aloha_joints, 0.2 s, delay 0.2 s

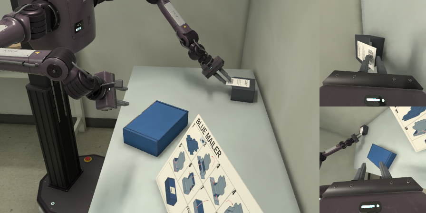R joints 82 93 -82 107 -53 44 -74, 458 -305 1124, 25 78 -58, 35 -63 -70, 40. L joints 83 47 -128 72 -5 -21 -150, 697 366 883, 76 8 -64, -64 -6 -77, 21. Torso joints 803. Base. Camera 888 -1147 1702, -29 78 -55, 94 34 0
[1.444, 0.817, -2.236, 1.253, -0.080, -0.367, -2.614, 0.19, 1.429, 1.620, -1.425, 1.865, -0.923, 0.769, -1.291, 0.37, 0.803, 0.000, 0.000, 0.000]

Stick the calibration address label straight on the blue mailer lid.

[1.453, 0.797, -2.221, 1.219, -0.111, -0.349, -2.602, 0.13, 1.428, 1.615, -1.425, 1.860, -0.924, 0.769, -1.292, 0.37, 0.803, 0.000, 0.000, 0.000]
